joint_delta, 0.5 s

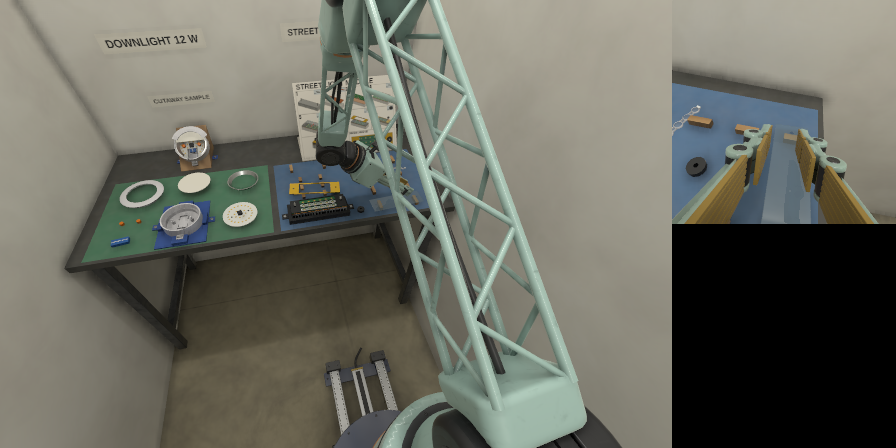R joints -4 53 107 -75 54 -24, 790 -209 67, 5 -78 -62, -100 -6 0, 36. Torso joints 147. Camera 57 194 755, 65 -14 -74, -21 -98 0

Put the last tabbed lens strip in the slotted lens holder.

R587489315870413130485
